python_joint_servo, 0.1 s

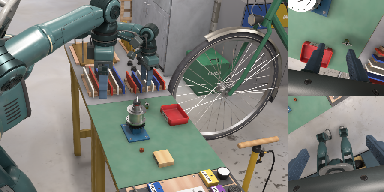R joints 151 22 -120 84 -36 97 -130, 402 -109 416, 0 0 -100, 0 -100 0, 110. L joints 103 45 -98 69 -82 94 -135, 561 338 185, 1 0 -100, -38 93 0, 42. Torso joints 403. Base. Camera 430 -971 904, 8 85 -52, 100 -6 7
right.servo_j([2.627, 0.381, -2.089, 1.460, -0.633, 1.697, -2.265])
right.gripper.move(0.110)
left.servo_j([1.792, 0.794, -1.705, 1.197, -1.437, 1.642, -2.356])
left.gripper.move(0.042)
torso.move(0.403)
base.move(0.000, 0.000, 0.000)

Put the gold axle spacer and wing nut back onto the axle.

right.servo_j([2.627, 0.382, -2.089, 1.462, -0.634, 1.696, -2.265])
left.servo_j([1.793, 0.792, -1.744, 1.137, -1.425, 1.617, -2.253])
